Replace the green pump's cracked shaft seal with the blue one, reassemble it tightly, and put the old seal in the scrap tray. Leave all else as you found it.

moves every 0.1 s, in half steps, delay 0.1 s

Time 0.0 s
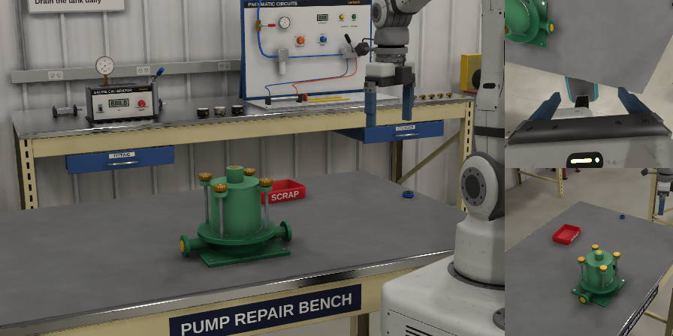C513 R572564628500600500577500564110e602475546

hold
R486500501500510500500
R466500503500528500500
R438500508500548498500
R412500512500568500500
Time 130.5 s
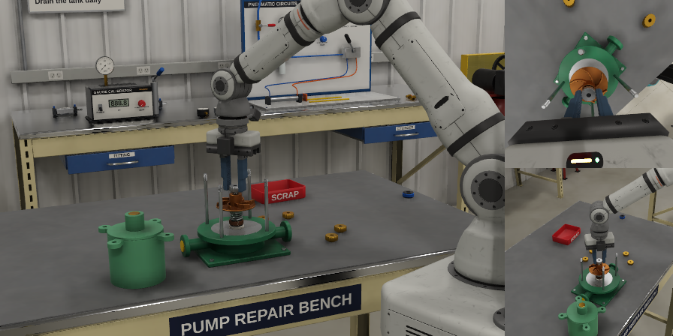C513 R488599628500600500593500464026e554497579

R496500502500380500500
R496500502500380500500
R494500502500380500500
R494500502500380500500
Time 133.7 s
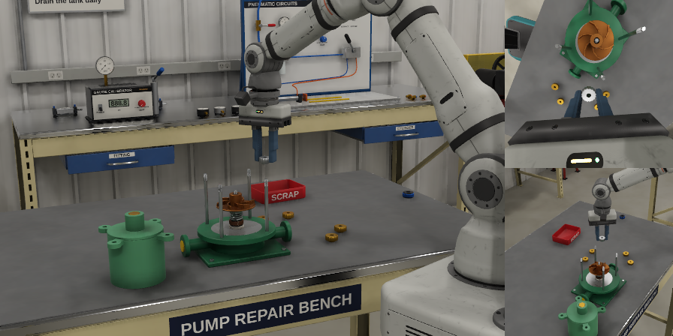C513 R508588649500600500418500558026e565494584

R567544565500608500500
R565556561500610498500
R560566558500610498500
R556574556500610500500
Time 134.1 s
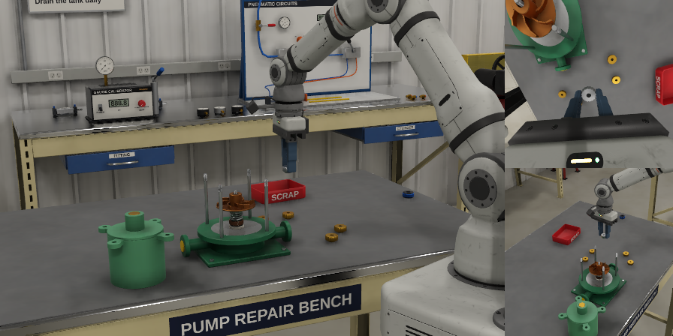C513 R523600664500600499495501600026e568499596

R554580552502610500500
R550584548502608500500
R542584538502604500500
R529584529500596500500
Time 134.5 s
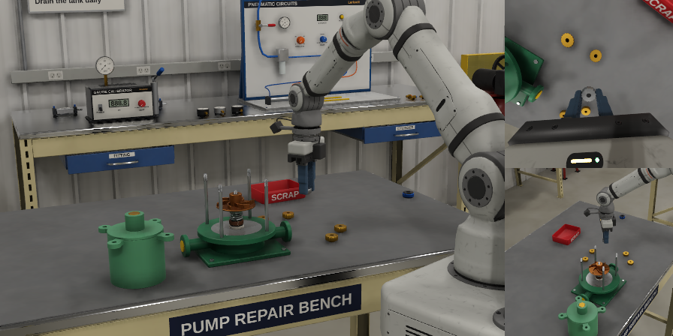C513 R532615674500600500560500580026e570505604

R517574515500572500500
R506560506500544500500
R502542500502520500500
R500526500
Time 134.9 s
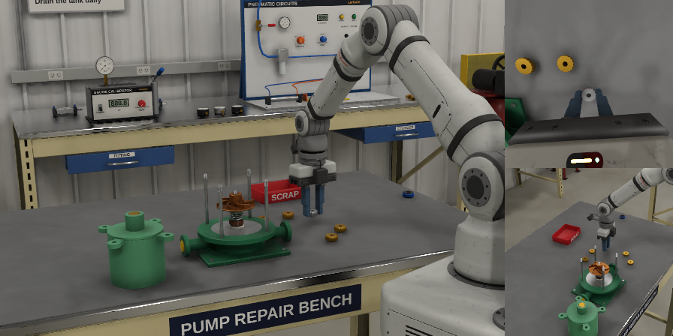C513 R535630677500600500589500546026e569513612

R500512500500500500500
hold
hold
R500500498500500500518
hold
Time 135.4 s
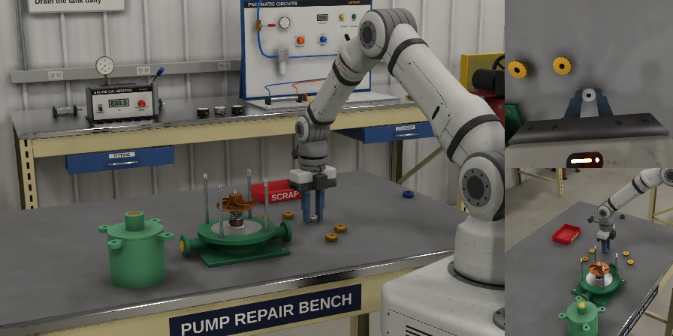C513 R535632677500600500589500545026e568515613

hold
R500500500
hold
hold
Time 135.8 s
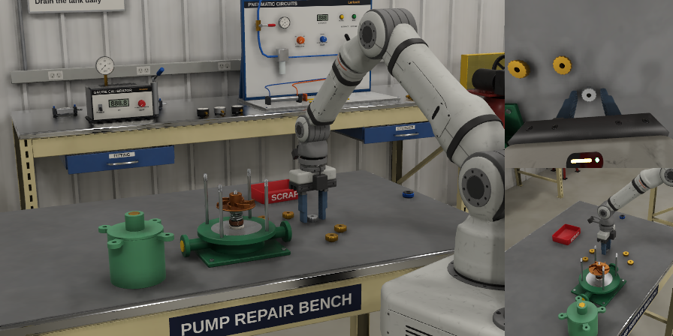C513 R535633677500600500589500545044e568515613

R500486500
R500466500
R494438492
R479416479500502500500
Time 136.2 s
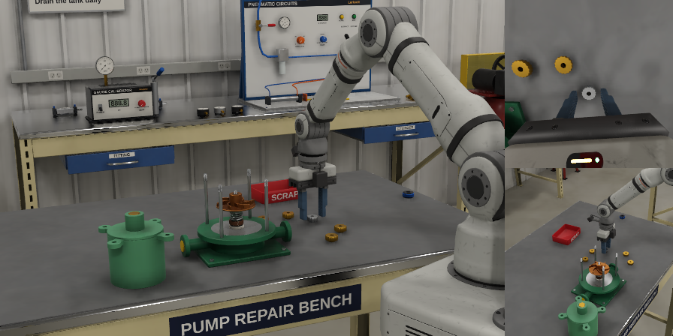C513 R535628677500600500589500545044e569512611

R463406463500504500500
R448408448500504500500
R440412440500504500500
R435414435
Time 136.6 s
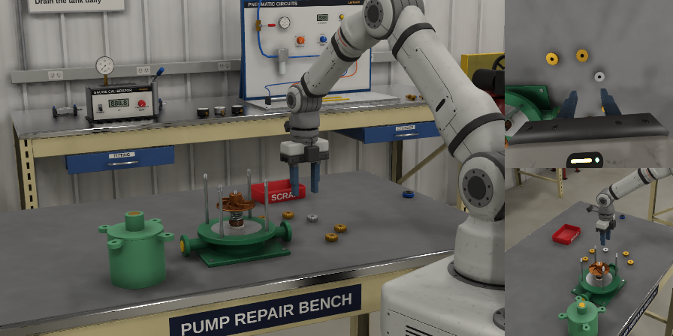C513 R528611670500600500590500543044e569504602

R431418433500504500500
R429424433
R427432429498504500500
R423444425498504500500
